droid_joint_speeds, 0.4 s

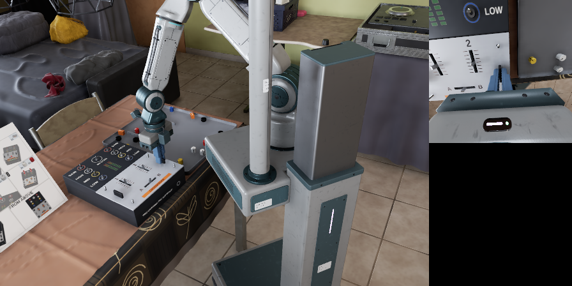R joints -37 40 29 126 -46 25 -111, 247 352 92, 0 0 -100, 57 -82 0, 5. Torso joints 548. Base. Camera -800 527 842, 78 -28 -56, -37 -93 -6

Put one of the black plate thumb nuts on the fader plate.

[-0.02, 0.00, -0.01, -0.01, 0.00, 0.02, 0.01, 0.81, 0.000, 0.000, 0.000, 0.000]
